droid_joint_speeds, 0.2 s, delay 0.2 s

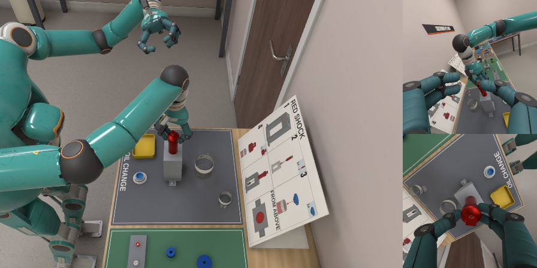R joints 105 28 -76 64 -79 93 86, 523 -3 207, -1 0 -100, -88 47 1, 28, tips 0 -23 145, 12 22 146, -12 23 146. L joints 48 48 8 98 -64 77 -150, 476 182 396, 21 -97 -13, -89 -14 -43, 31, tips 0 25 130, 12 -24 130, -12 -24 130. Torso joints 486. Base. Camera 543 -592 972, 7 62 -78, 100 -2 7

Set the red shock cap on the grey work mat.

[-0.06, -0.02, 0.10, -0.01, -0.07, 0.04, -2.24, 0.89, 0.000, 0.000, 0.000, 0.000, 0.000, 0.000, 0.000, 0.000, 0.000, 0.00, 0.00, 0.00, 0.00, 0.00, 0.00, 0.00, 0.75, 0.000, 0.000, 0.000, 0.000, 0.000, 0.000, 0.000, 0.000, 0.000, 0.000, 0.000, 0.000, 0.00]
